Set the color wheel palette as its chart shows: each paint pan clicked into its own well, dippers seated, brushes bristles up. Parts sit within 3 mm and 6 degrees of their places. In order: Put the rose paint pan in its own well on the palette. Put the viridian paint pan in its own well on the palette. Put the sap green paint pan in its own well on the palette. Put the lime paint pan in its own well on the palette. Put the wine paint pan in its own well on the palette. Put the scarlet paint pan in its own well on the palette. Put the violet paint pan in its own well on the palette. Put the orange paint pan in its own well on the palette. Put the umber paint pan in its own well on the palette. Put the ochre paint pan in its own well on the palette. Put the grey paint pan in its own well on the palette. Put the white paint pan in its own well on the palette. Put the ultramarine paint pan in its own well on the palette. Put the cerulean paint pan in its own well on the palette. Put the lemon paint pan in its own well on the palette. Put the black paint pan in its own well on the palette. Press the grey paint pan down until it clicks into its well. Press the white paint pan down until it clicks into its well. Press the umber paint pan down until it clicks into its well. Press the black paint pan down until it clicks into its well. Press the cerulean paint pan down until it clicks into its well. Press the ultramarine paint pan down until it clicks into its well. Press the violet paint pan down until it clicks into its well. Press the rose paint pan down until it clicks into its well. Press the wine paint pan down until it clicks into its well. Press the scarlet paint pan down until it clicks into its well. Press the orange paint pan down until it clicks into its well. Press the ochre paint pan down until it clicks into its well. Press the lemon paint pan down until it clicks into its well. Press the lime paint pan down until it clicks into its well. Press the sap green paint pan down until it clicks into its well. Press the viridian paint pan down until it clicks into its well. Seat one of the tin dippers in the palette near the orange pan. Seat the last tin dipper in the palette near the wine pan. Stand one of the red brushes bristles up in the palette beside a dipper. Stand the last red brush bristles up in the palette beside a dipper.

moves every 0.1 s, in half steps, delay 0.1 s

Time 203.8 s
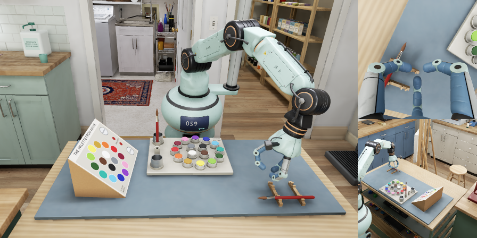C527 R577626404476597500495499600026t500479632i518511632m482510632e557534479

R561528452501502468500
R541530467502502474500
R523530481501500482500
R507520493499500490500
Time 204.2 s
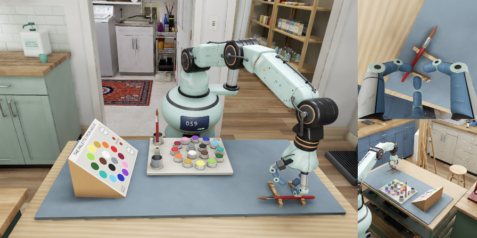C527 R590631395497600501495499600026t500479632i518511632m482510632e558549473

R500510498
hold
hold
hold
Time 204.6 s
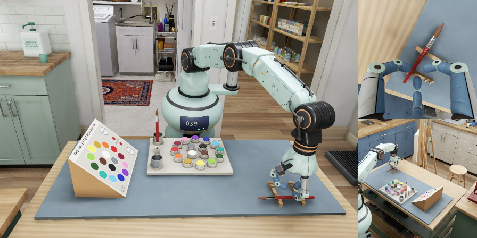C527 R591633395500600501495499600026t500479632i518511632m482510632e557551472

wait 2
R496516501
R492532503
R492538503
R498534500t500505500i496498500m504498500
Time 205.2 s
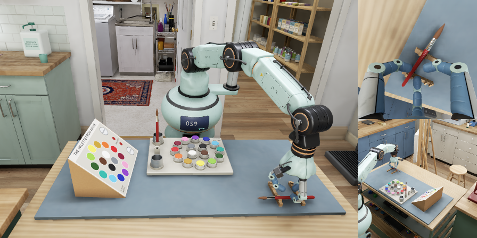C527 R590636395500600501495499600026t500479632i518511632m482510632e557551472

R500522500
R502514500t500505500i493495502
Rt500504500m504498500
Rt500503500i498499502m504498500
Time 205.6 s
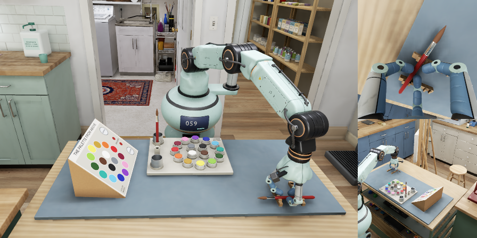C527 R589640395500600501495499600019t500483632i516510630m484509632e557553472

R507514497500500498500t500503500i498499502m504498500
Rt500500499i501499500m501499499
Rt500501498i499497499m501498498
hold
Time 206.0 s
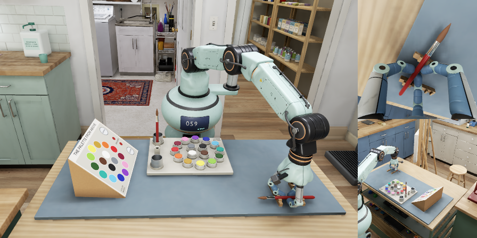C527 R589642395500600501495499600013t500486633i512509632m489508632e557553471

Rt500502499m501498499
hold
hold
R500488500t500503499i499497499m501497499
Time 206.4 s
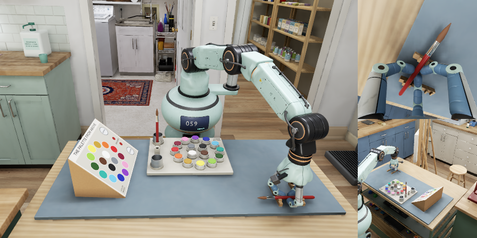C527 R589642395500600501495499600012t500485632i511508631m489508631e557553471

R498478500
R489476505499500504500
R478478513501502508500t500502499i500499500m500498500
R458472522500504516500
